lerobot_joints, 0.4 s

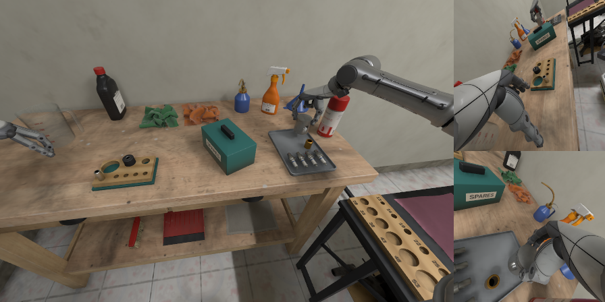R joints 59 75 -50 93 95 -59 -9, 706 -396 256, 0 0 -100, 79 62 0, 48, tips 13 17 134, 26 82 135, 7 82 135, -11 45 61. L joints 24 93 -10 106 117 -69 -34, 539 473 303, 0 0 -100, -58 82 0, 104, tips 9 10 133, 25 -112 135, 6 -113 135, -11 -113 131. Torso joints 660. Base. Head -8 42. Camera 138 -12 644, 73 -10 -67, -14 -99 0
{"right_j1.pos": 59.5, "right_j2.pos": 74.7, "right_j3.pos": -49.7, "right_j4.pos": 93.2, "right_j5.pos": 94.7, "right_j6.pos": -59.0, "right_j7.pos": -8.6, "right_grip.pos": 47, "right_thumb_x.pos": 13.1, "right_thumb_y.pos": 17.0, "right_thumb_z.pos": 134.1, "right_index_x.pos": 25.7, "right_index_y.pos": 81.7, "right_index_z.pos": 135.4, "right_middle_x.pos": 7.1, "right_middle_y.pos": 81.5, "right_middle_z.pos": 135.3, "right_ring_x.pos": -10.6, "right_ring_y.pos": 45.3, "right_ring_z.pos": 61.3, "left_j1.pos": 23.7, "left_j2.pos": 93.1, "left_j3.pos": -9.9, "left_j4.pos": 106.3, "left_j5.pos": 117.4, "left_j6.pos": -69.0, "left_j7.pos": -33.6, "left_grip.pos": 100, "left_thumb_x.pos": 8.8, "left_thumb_y.pos": 10.0, "left_thumb_z.pos": 133.1, "left_index_x.pos": 24.9, "left_index_y.pos": -112.4, "left_index_z.pos": 134.9, "left_middle_x.pos": 6.5, "left_middle_y.pos": -112.6, "left_middle_z.pos": 135.3, "left_ring_x.pos": -11.4, "left_ring_y.pos": -113.2, "left_ring_z.pos": 131.3, "t1.pos": 659.6, "forward.pos": 0.0, "left.pos": 0.0, "turn_left.pos": 0.0, "pan.pos": -7.9, "tilt.pos": 42.0}

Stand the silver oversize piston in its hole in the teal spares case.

{"right_j1.pos": 68.3, "right_j2.pos": 75.6, "right_j3.pos": -48.7, "right_j4.pos": 93.4, "right_j5.pos": 97.6, "right_j6.pos": -66.9, "right_j7.pos": -4.8, "right_grip.pos": 33, "right_thumb_x.pos": 15.1, "right_thumb_y.pos": 41.0, "right_thumb_z.pos": 130.0, "right_index_x.pos": 24.2, "right_index_y.pos": 69.0, "right_index_z.pos": 133.3, "right_middle_x.pos": 6.8, "right_middle_y.pos": 69.9, "right_middle_z.pos": 132.2, "right_ring_x.pos": -10.6, "right_ring_y.pos": 45.3, "right_ring_z.pos": 61.1, "left_j1.pos": 23.5, "left_j2.pos": 93.0, "left_j3.pos": -9.9, "left_j4.pos": 106.3, "left_j5.pos": 117.4, "left_j6.pos": -68.9, "left_j7.pos": -33.7, "left_grip.pos": 100, "left_thumb_x.pos": 8.8, "left_thumb_y.pos": 9.9, "left_thumb_z.pos": 133.1, "left_index_x.pos": 24.9, "left_index_y.pos": -112.5, "left_index_z.pos": 134.8, "left_middle_x.pos": 6.5, "left_middle_y.pos": -112.6, "left_middle_z.pos": 135.3, "left_ring_x.pos": -11.4, "left_ring_y.pos": -113.3, "left_ring_z.pos": 131.3, "t1.pos": 660.4, "forward.pos": -0.1, "left.pos": -0.1, "turn_left.pos": 0.0, "pan.pos": -7.9, "tilt.pos": 42.0}
